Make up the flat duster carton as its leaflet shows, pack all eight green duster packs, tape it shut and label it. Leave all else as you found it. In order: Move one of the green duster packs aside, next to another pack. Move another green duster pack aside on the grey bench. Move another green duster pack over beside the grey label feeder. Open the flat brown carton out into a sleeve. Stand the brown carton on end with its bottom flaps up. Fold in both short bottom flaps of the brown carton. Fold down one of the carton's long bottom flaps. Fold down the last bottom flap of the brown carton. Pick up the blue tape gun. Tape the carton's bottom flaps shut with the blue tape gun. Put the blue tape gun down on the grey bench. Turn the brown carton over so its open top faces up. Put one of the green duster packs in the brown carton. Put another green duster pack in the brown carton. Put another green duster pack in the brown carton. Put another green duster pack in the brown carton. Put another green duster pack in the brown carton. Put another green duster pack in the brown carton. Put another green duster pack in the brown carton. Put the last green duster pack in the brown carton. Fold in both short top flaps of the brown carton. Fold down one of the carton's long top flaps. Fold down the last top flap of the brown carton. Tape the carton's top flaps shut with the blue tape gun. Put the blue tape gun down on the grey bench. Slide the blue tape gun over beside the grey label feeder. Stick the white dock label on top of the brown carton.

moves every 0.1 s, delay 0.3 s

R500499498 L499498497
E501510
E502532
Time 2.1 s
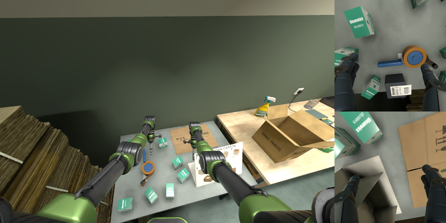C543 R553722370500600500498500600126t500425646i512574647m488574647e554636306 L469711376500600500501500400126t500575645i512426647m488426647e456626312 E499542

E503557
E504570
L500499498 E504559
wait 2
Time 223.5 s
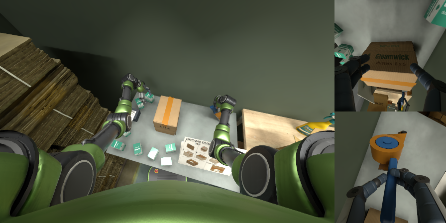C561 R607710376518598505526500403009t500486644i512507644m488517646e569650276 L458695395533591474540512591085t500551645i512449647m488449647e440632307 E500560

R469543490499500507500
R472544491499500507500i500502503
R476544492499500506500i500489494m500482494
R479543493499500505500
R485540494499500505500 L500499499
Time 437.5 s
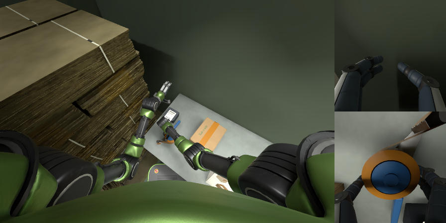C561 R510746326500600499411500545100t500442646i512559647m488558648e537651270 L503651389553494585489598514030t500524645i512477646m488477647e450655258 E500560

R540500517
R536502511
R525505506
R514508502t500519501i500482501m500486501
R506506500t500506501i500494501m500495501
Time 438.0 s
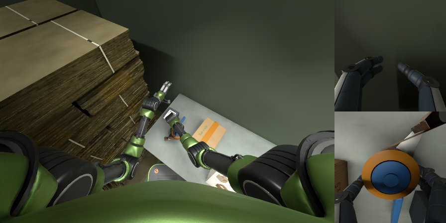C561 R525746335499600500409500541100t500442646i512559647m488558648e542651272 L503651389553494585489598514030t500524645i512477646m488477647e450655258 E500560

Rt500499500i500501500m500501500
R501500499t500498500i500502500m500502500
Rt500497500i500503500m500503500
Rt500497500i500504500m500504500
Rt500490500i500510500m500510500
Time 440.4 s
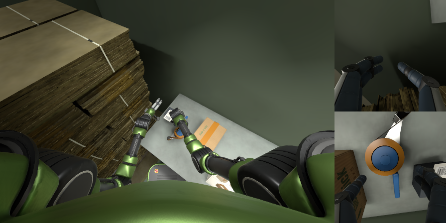C561 R531731341502599513418494558102t500440646i512559647m488559647e547654266 L484676372551498586462589525030t500524645i512477646m488477647e443656236 E500560

R533488520519551502500t500511500i500489500m500489500 L514583486469496493500
R537490517517552503500t500511500i500489500m500489500 L521582487465497496500
R539491514516553503500t500511500i500488500m500488500 L526578487462499499500
R541492510514553503500t500512500i500488500m500488500 L528568486463500502500
R542493507512553504500t500502500i500499500m500499500 L526554486468502504500
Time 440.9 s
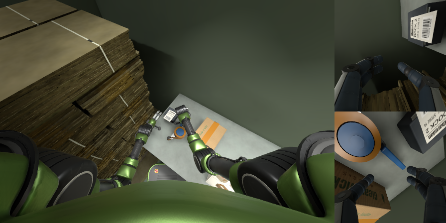C561 R542726352520591537476468591066t500458646i512541647m488541647e549654266 L483712362546522586469595492030t500524645i512477646m488477647e443656235 E500560

R542494503510553505500t500508498i500494499m500494499 L518534489478502503500
R542495500509554506500t500505500i500496500m500496500 L510517493487502502500
R541495498507554506500t500507498i500494499m500494499
R540495497506554507500t500514496i500488497m500488497
R539496496505554508500t500503499i500497499m500497499
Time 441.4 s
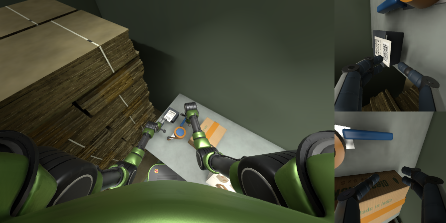C561 R558723356541586530542453578043t500470645i512530647m488530647e552653267 L493736357546556569467583454030t500524645i512477646m488477647e447656250 E500560

R537496496504554509500t500507499i500494499m500494499
R536495496504553510500t500493503i500504502m500504502
R534493496503553511500t500494502
R533492497502553513500
R532490498502553514500
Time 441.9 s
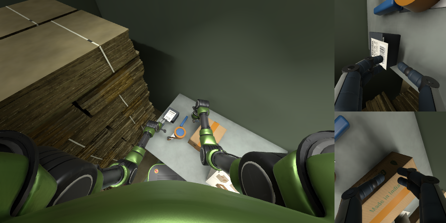C561 R574722355545589504586456525024t500480643i512522645m488522645e557653271 L493737357546559567466581452030t500524645i512477646m488477647e448656252 E500560

R532488500501552516500
R533485503501552517500
R534481505501551518500
R535479507502550518500
R533478508502544517500
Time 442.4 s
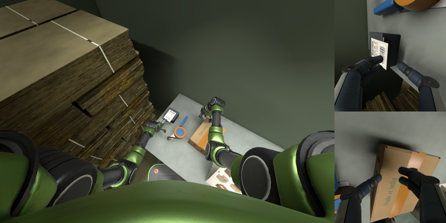C561 R586719354521596481587473458034t500474645i512525647m488525647e564651274 L493737356546559567466581452030t500524645i512477646m488477647e448656252 E500560

R529480507502537515500
R519485505502524510500
R510491502
R503495500501505502500
hold
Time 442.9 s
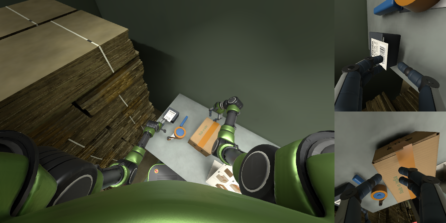C561 R597712356488597480554489416035t500474645i512525647m488525647e573649276 L493737356546559567466581452030t500524645i512477646m488477647e447656252 E500560

hold
hold
hold
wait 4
L503502504
L507503510
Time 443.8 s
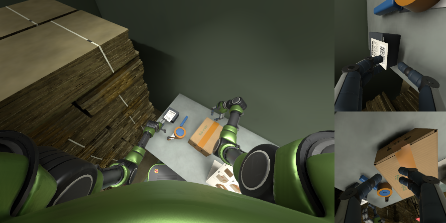C561 R600710357481597483545493411035t500474645i512525647m488525647e574648276 L493737356546559567466581452030t500524645i512477646m488477647e447656252 E500560

L511505515
R499499499 L513505517
L513506517
L512505516
L508503512
hold
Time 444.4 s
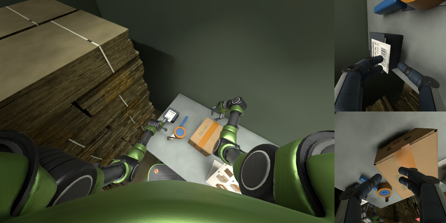C561 R600710357481597483545493411035t500474645i512525647m488525647e574648276 L496739360546559567466581452030t500524645i512477646m488477647e450655258 E500560

L501500502
Lt500496500i500504500m500505499
Lt500495500i500505500m500506499
Lm500506500
Lt500495500i500505500m500505500
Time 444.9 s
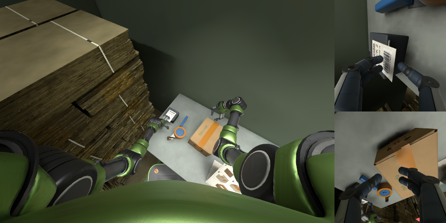C561 R600710357481597483545493411035t500474645i512525647m488525647e574649276 L499740365546559567466581452030t500524645i512477646m488477647e452654264 E500560

Lt500495500i500505500m500504500
Lt500495500i500505500m500505500
Lt500495500i500505500m500505500
Lt500495500i500505500m500505500
Lt500495500i500505500m500505500
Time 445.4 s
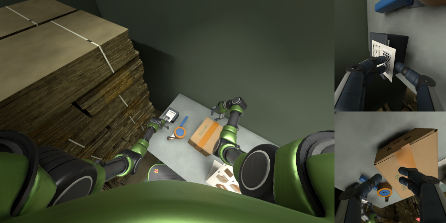C561 R600710357481597483545493411035t500474645i512525647m488525647e574649276 L499740365546559567466581452018t500518645i512483647m488484647e452654264 E500560

Lt500495500i500505500m500505500
Lt500495500i500505500m500505500
Lt500498499i500502499m500502499
Lt500492496i500506497m500507497
Lt500487493i500510495m500511495
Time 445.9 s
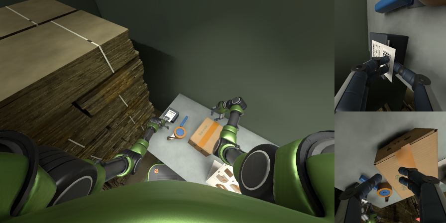C561 R600710357481597483545493411035t500474645i512525647m488525647e574649276 L499740365546559567466581452004t500511645i512490647m488490647e452654264 E500560

L499499498t500486492i500512494m500513494
L496495494t500486493i500512495m500513494
L493491490t500488494
L490488485i500512495m500513494
L488485482t500490495
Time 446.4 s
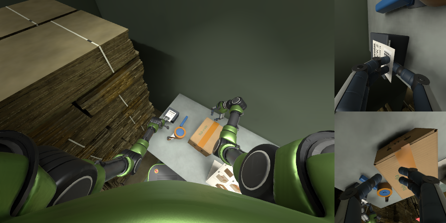C561 R600710357481597483545493411035t500474645i512525647m488525647e574649276 L499740365546558567467581452000t500508644i512492646m488492647e452654264 E500560

L489481483t500491496i500513494
L490477486
L492466489
L494455492
L496446494
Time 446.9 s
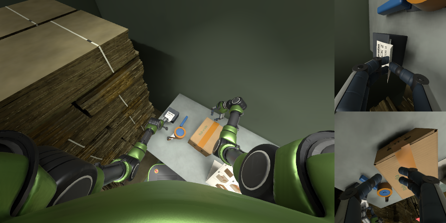C561 R600710357481597483545493411035t500474645i512525647m488525647e574649276 L496735361546559567466581452000t500504642i512493646m488493646e449656257 E500560

L496445494
L497459495
L498475497
hold
hold
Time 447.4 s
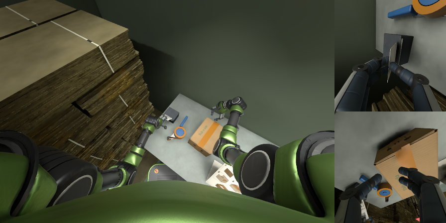C561 R600710357481597483545493411035t500474645i512525647m488525647e574648276 L494721358546559567466581452000t500505643i512493646m488493646e446656248 E500560

hold
hold
R498498498495495505500 L518491498503496496500t500492497m500513494
R498498497490489509500 L537482498506493493500
R500497498486482512500 L560473494508491488500
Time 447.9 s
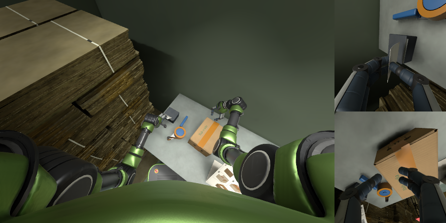C561 R600710357481597483545493411035t500474645i512525647m488525647e574648276 L494713357546559567466581452000t500505643i512493646m488493646e446657247 E500560

R502497500486477512500 L574469490509490486500
R502498501489476511500 L582468483507491484500
R501499501492479508500 L585470476505493483500
R500499500496485505500 L586474469502496484500
L585479464500499487500
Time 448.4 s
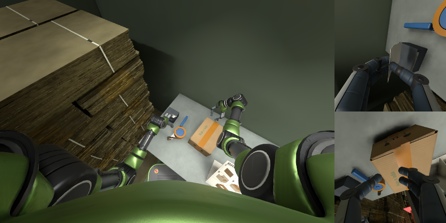C561 R600709357475591468559488420035t500474645i512525647m488525647e581642287 L509706357545550574478587455000t500506643i512493646m488494646e446657247 E500560

L585485461498502492500
L586492460497506498500
L586501461496511506500
L584508464495516515500
L572513472495520521500
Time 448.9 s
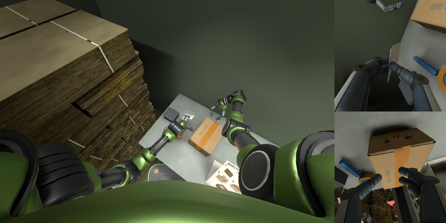C561 R600709357476587457574488434035t500474645i512525647m488525647e585634296 L539697347547539579497590458000t500506643i512493646m488494646e452656250 E500560

L556513480495521524500
L533509487496516519500
L516504493
L504501496499504505500
Lt500492497i500513493m500513493
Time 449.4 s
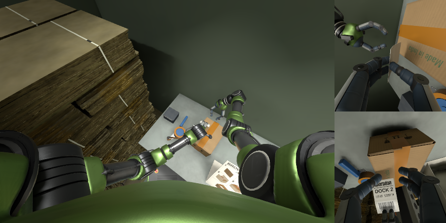C561 R600709357476587457574488434035t500474645i512525647m488525647e585634297 L573700333554552566473585455000t500506643i512493646m488494646e473651260 E500560

hold
hold
R496501495 L500510499
R492503491 L499520499
R488504487 L495527496
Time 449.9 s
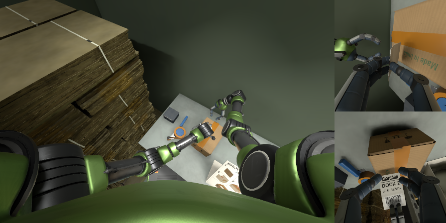C561 R600709357476587457574488434035t500474645i512525647m488525647e585634297 L577701331553559561461581456000t500506644i512493646m488494646e479648263 E500560

R486505485 L492527492
R486505485 L489527488
R486505485 L488527486
R487505485 L488528487
R488505485 L489528488
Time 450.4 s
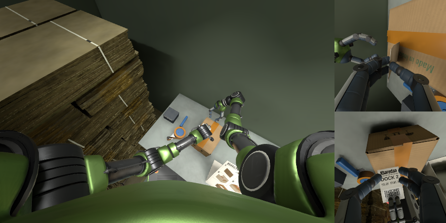C561 R597711354476587457574488434035t500474645i512525647m488525647e582638293 L577708330553559561461581456000t500506644i512494646m488494646e478648263 E500560

R488506485499500500500 L492520492
R487506485
R487506486 L497504497
R487505486
R490503490
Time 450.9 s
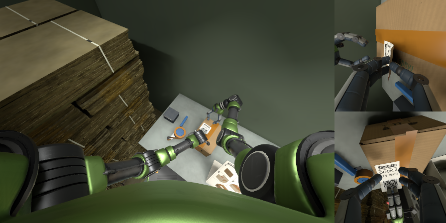C561 R593713349476587457574488434035t500474645i512525647m488525647e578643287 L573719326553559561461581456000t500506644i512494646m488494646e476649261 E500560

hold
R497500497
hold
hold
Lt500493497
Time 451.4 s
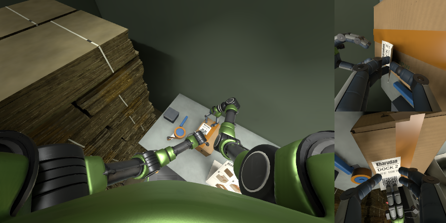C561 R589715344476587456574487434035t500474645i512525647m488525647e575646282 L573720326554559561461581456000t500506644i512494646m488494646e476650261 E500560

hold
hold
L498499499
hold
hold
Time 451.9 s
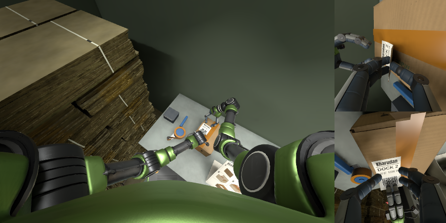C561 R588716344476587456574487434035t500474645i512525647m488525647e575646282 L573720326553559561461581456000t500506644i512494646m488494646e476650260 E500560

R493508492
R488516487
R486521485
R489521488
R493519492
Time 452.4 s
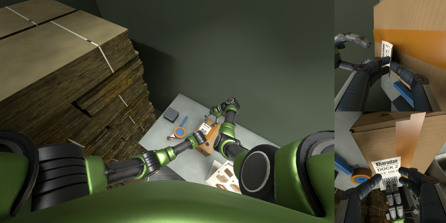C561 R588716344476587456574487434035t500474645i512525647m488525647e575646282 L572720326554559561461581456000t500506644i512494646m488494646e476650260 E500560

R496517495 L498499499t500495498i500510495m500510495
R498511498 Lt500498499i500503498m500503498
Lt500501500i500499500m500499500
Rt500498501 Lt500502500i500498500m500498500
Lt500503500i500496500m500496500
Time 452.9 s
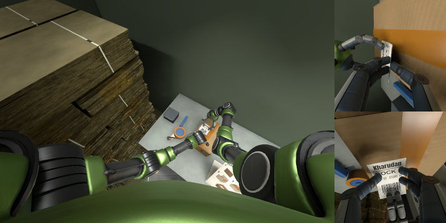C561 R585724340476587456574487434034t500474645i512525647m488525647e573648279 L572720326554559561461581456000t500506644i512494646m488494646e476650261 E500560

Rt500497502 Lt500504500i500495500m500495500
Rt500496502 Lt500509500i500492500m500491500
Ri500499500 Lt500511501i500493501
Rt500495502 Lt500510501m500494501
Lt500507501
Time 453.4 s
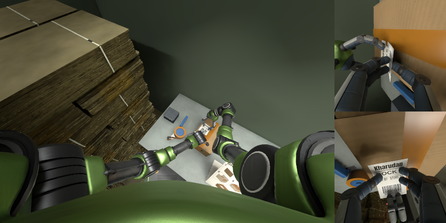C561 R585724341476587457574488434033t500476645i512526647m488525647e574647280 L573720326554559561461581456003t500510644i512490646m488490646e476650261 E500560

hold
Rt500494502 Li500499500
hold
Rt500493502 Lt500499500
Lt500498500
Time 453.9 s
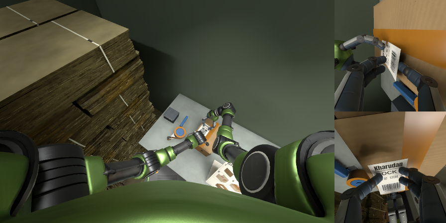C561 R585724341475587457574488434033t500475645i512526647m488525647e574647281 L573720326554559561461581456022t500523646i512483646m488483647e476650261 E500560

hold
Rt500492503 Lt500497500
hold
Lt500498500
Rt500491502 Lt500498500
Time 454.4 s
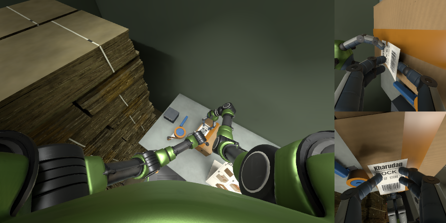C561 R585724341475587457574488434033t500475645i512525647m488525647e574647281 L573720326554559561461581456021t500522646i512483646m488483647e476650261 E500560

L501500501
hold
Rt500491502
Rt500490502
hold
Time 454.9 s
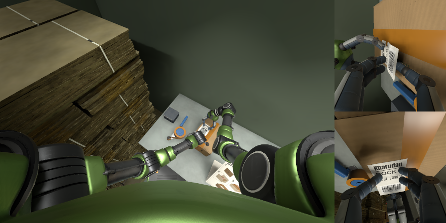C561 R585724341475587457575489434033t500475645i512525647m488525647e574647281 L573720327553559561461581456018t500518646i512483646m488483647e476650262 E500560

hold
Rt500490502 L493498492t500501499
L486496484
Rt500489502 L480495477
R499505498 L476494472
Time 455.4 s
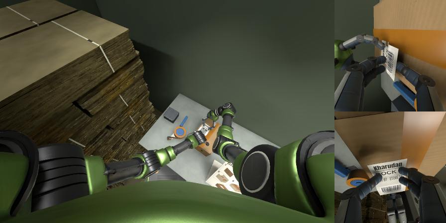C561 R585724341475587457575489434034t500474645i512525647m488525647e574647281 L573720327553559561461581456018t500518646i512483646m488483647e477649262 E500560

R496499494 L474490470t500499500
R493493491 L475487472
R487493485 L475484473
R483496482t500496501 L476483473
R485504483t500504499 L482486479
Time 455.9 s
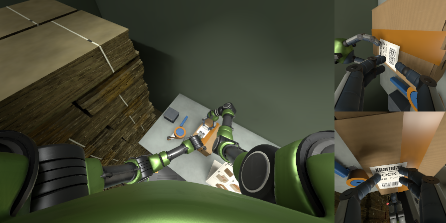C561 R585724340476587457574488434038t500470646i512525647m488525647e574647280 L565718318553559561461581456019t500519645i512483646m488483647e467653256 E500560

R489509487t500508499 L489491487
R494510492t500508498
Rt500507499
Rt500506499
R499506495
